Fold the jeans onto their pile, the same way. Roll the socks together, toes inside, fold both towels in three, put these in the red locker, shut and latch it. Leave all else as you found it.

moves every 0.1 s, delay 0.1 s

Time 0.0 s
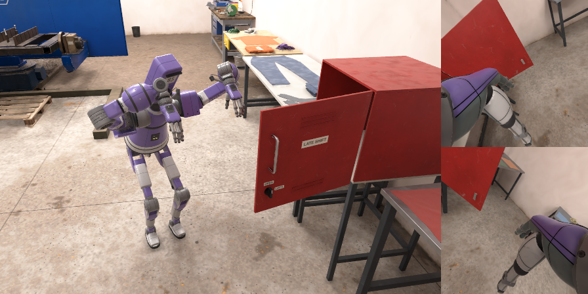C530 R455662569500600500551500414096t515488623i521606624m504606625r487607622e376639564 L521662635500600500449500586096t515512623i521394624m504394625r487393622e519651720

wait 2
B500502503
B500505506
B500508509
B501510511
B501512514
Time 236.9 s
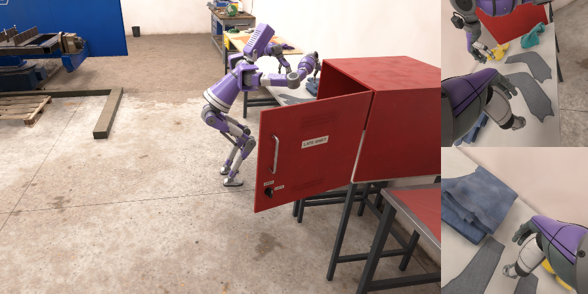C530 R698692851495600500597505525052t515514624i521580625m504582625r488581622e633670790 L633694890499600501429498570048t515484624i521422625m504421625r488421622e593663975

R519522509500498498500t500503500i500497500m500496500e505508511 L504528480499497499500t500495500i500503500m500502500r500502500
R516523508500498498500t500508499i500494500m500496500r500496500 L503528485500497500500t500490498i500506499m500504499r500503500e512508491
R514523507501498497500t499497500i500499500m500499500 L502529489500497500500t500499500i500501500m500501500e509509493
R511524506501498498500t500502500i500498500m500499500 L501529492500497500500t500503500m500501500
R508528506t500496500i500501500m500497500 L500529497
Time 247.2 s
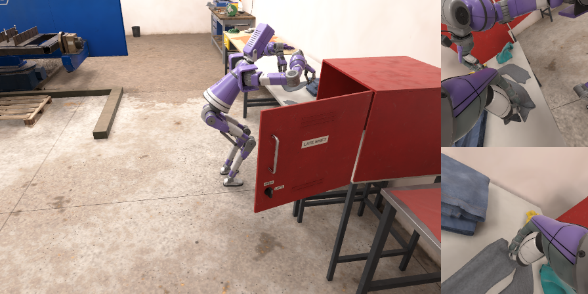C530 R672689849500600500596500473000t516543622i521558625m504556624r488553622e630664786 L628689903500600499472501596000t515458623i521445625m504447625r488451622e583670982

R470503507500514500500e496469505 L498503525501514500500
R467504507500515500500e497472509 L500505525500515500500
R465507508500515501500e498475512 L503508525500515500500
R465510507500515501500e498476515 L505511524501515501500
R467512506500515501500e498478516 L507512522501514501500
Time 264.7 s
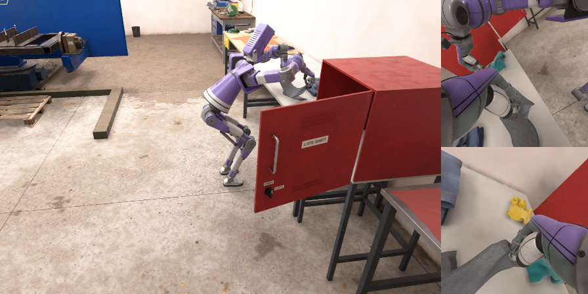C530 R669690827499600499592500462000t515542622i520557625m504556625r488553622e615653769 L631690885499600500483500599000t515457623i521445625m504446624r488449622e601673969

hold
hold
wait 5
R489500509500502500500 L498500513500502500500
R477500519500505500500 L496500526500505500500
R468500528500507500500e510487518 L495501538500507500500
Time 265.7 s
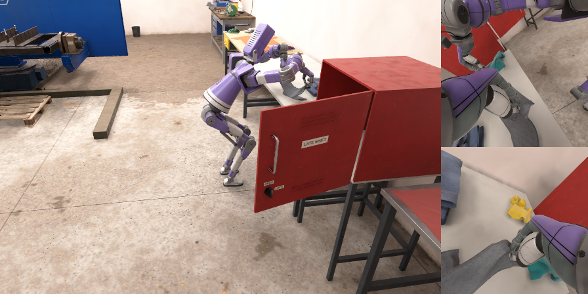C530 R664690831499600500591500459000t515542622i520557625m504556625r488553622e617652771 L630690890500600500487500599000t515457623i521445625m504446624r488449622e598674972

R466502531500509500500e513484526 L496502543500508500500
R468503530500510500500e515486530 L497503542500509500500
R472504529500510500500e515488532 L498505540500510500500
R478505526500509501500e513489533 L499506535501510500500
R482506524500509501500e512492530 L500506531501509500500
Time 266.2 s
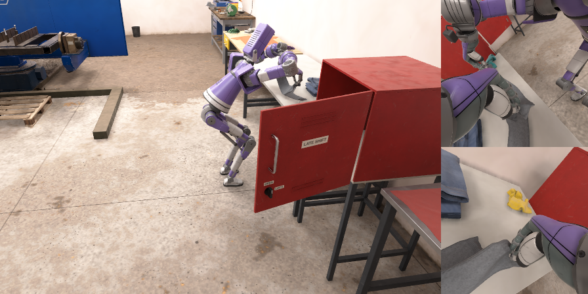C530 R649691847500600500583500444000t515542622i520557625m504556625r488553622e624645786 L629692912500600500504500600000t515457623i521445625m504446624r488449622e587678981

R486507521500509501500e508489528 L502506527501509500500
R489508517500509500500e504487525 L504507522501509500500
R492508512500509500500e503491521 L506509517500510501500
R496509509500509500500i500491497e504497517 L507510512500509501500
R501511505500507501500 L510511507501507500500
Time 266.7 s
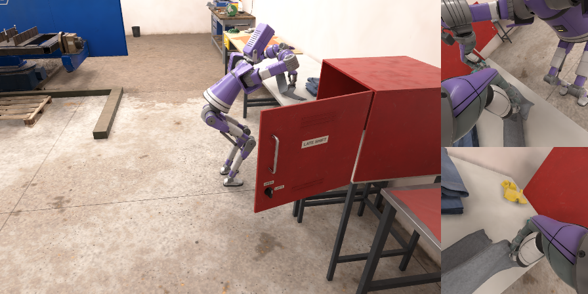C530 R644696855500600500572500431000t515542622i520556625m504556625r488553622e627641798 L631696923500600499520501598000t515457623i521445625m504446624r488449622e585680981

R505514503501505501500 L513514504501505499500
R512518502501503500500t502511496m500496498r500499500 L518519503501503500500
R519523503500502500500 L522523503500502500500
R522524503 L523523503500501500500
R522523503 L522523503e510505492
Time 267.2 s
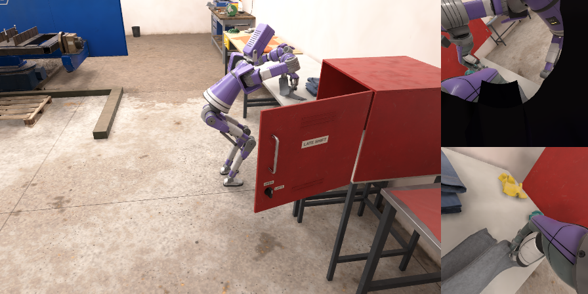C530 R651706857499600500568501427000t515542622i521556625m504556625r488552622e631647801 L641706925500600500526500596000t515457623i521445625m504446624r488449622e591684977

R521522503500500499500 L521522503e509504492
R521522504 L521521504e510505491
R521522504 L521522504e511507490
R521522503 L521522503e511506490
R521522503 L521523502
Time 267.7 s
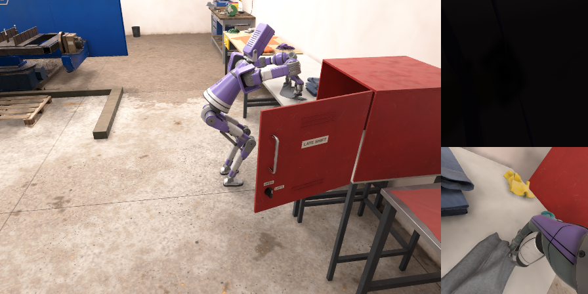C530 R662718858500600500568500427000t515542622i521556625m504556625r488552622e634654805 L652718927499600500526500596000t515457623i521445625m504446624r488449622e596687972

R519522503 L520522502
R515518502 L516518503
R511512501 L511512502
R506506501 L506506501
L502502500
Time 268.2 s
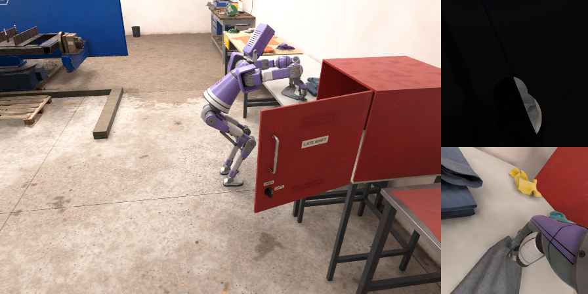C530 R669726859500600500568500427000t515542622i521556625m504556625r488552622e636659807 L659726928500600500526500597000t515457623i521445625m504446624r488449622e601690967

hold
hold
hold
R501500499 L500500501
R502500498t501506498i500494498m500498499r500502500 L501500502t501493497i500507497m500501500r500498500
R502501498t500498500i500499499m500501500r500506500 L501500503t500502500i500500499m500497501r500493500
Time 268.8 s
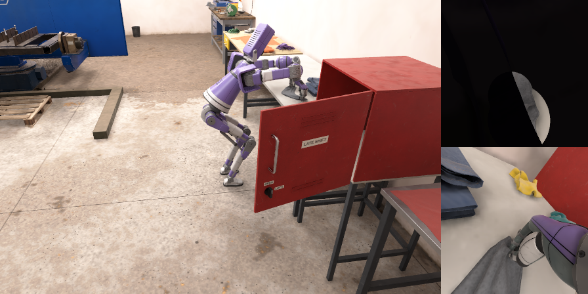C530 R670726859500600500568500427000t515542622i521556625m504556625r488552622e636659807 L660726928500600500526500597000t515457623i521445625m504446624r488449622e601690968

R502501498t500492502i500503500m500504501r500508500e499496500 L501500503t500508501i500497500m500496501r500492500
R502500498t500488502i500507501m500506501r500509500e499496499 L501500503t500513502i500492500m500492501r500491500
R502499498t500492502i500505501m500504501r500504500 L501500503t500508502i500495501m500496501r500496500
Rt500493501i500506500m500505500r500506500 L500500502t500508501i500493501m500494501r500493500
R502500498t500498500i500502500m500502500r500502500 L500500502t500503500i500498500m500498500r500497500
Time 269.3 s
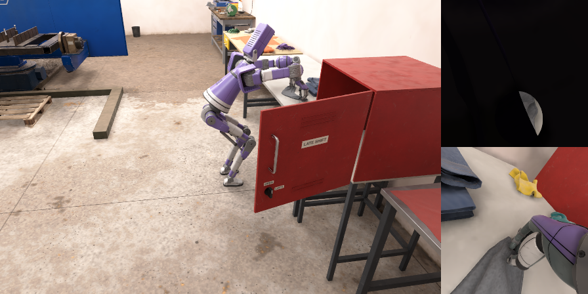C530 R671726858500600500568500427016t515531625i521562625m504563626r488563622e635658806 L660726930500600500526500597016t515469625i521438626m504438625r488438622e601689967

R502500498t500494500i500506500m500506500r500506500 L501500503t500506500i500494500m500494500r500493500
R502500498t500499500i500502500m500501500r500501500 L501500503t500501500i500499500m500499500r500499500
R502500498t500494500i500506500m500506500r500506500 L501500502t500505500i500494500m500494500r500495500
R502499497t500498500i500502500m500501500r500502500 L501498503t500502500i500498500m500498500r500499500
R502490498t500494500i500506500m500506500r500506500 L501490503t500507500i500494500m500493500r500493500
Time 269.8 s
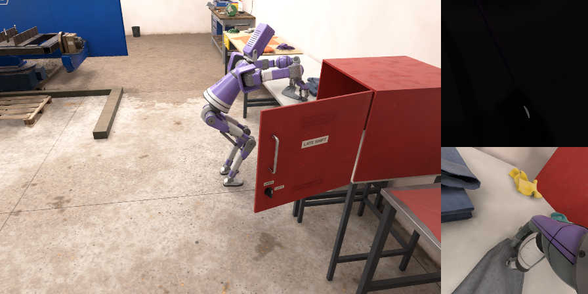C530 R672726857500600500568500427029t515525625i521569625m504569626r488569622e635658805 L660726931500600500526500596028t515474625i521431626m504431625r488431622e601689967

R501481498t500498500i500501500m500501500r500501500 L500481502t500502500i500499500m500499500r500498500
R501477498t500494500i500505500m500506500r500505500 L500477502t500506500i500494500m500494500r500494500
R501479499i500504500r500504500 L500479502
R501486500 L501486501
Li500499500
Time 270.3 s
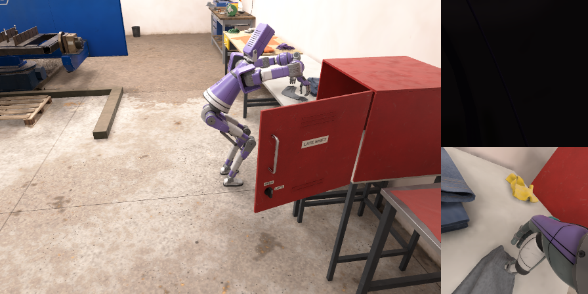C530 R672716856500600500568500427041t515519625i521575625m504575626r488575622e634654804 L661716932500600500526500597041t515481625i521425626m504425626r488425622e602685967

R501499500
hold
R500499500
R498495498500496500500 L500500499500501500500
R497490495500492500500 L500501499499502500500t500501500i500499500r500499500
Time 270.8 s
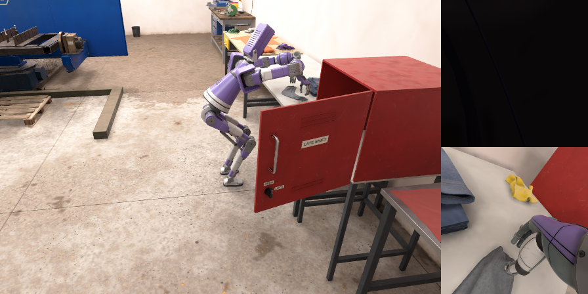C530 R672715856500600500570500428042t515518625i521575625m504575626r488576622e633654803 L661716932500600500527500596042t515481625i521425626m504424626r488424622e602685967

R497486492500489500500e492489482 L500501498498502500500
R496483490500486500500 L500502498498502501500t500501500m500499500r500499500
R496481490500484500500 L501502498498503501500
R496482490500484500500 L501503497498503501500t500501500i500499500m500499500r500499500
R497483490500484500500 L501503497498503500500
